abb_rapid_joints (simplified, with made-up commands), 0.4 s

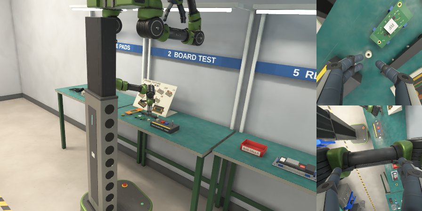R joints -2 77 129 -1 113 1, 266 -213 1620, 0 0 -100, 100 0 0, 126, tips 0 -75 146, 12 74 147, -12 74 147. L joints -22 -11 90 -40 -70 -97, 401 165 865, -1 -1 -100, 63 77 -1, 28, tips 0 23 146, 12 -22 147, -12 -21 146. Torso joints 823. Base. Camera -719 -1320 1572, 60 73 -32, 79 -61 6
T_ROB_R: MoveAbsJ [-1.9,77.5,129.4,-1.3,113.1,0.9], v10, fine, tool0;
T_ROB_R: g_MoveTo 126.1;
T_ROB_R: Set_thumb [0.0,-74.9,145.6];
T_ROB_R: Set_index [11.5,73.6,146.7];
T_ROB_R: Set_middle [-11.5,73.6,146.7];
T_ROB_L: MoveAbsJ [-21.5,-10.8,90.2,-39.9,-70.5,-96.9], v10, fine, tool0;
T_ROB_L: g_MoveTo 27.8;
T_ROB_L: Set_thumb [0.0,23.3,145.5];
T_ROB_L: Set_index [11.5,-21.9,146.7];
T_ROB_L: Set_middle [-11.5,-21.3,146.1];
Set_torso [823.3];
Set_base [0.0,0.0,0.0];

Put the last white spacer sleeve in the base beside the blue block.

T_ROB_L: MoveAbsJ [-21.7,-10.9,89.2,-40.8,-69.5,-95.7], v20, fine, tool0;
T_ROB_L: g_MoveTo 27.9;
T_ROB_L: Set_thumb [0.0,23.2,145.6];
T_ROB_L: Set_index [11.5,-21.2,146.6];
T_ROB_L: Set_middle [-11.5,-21.4,146.0];
Set_base [-0.3,0.2,0.0];
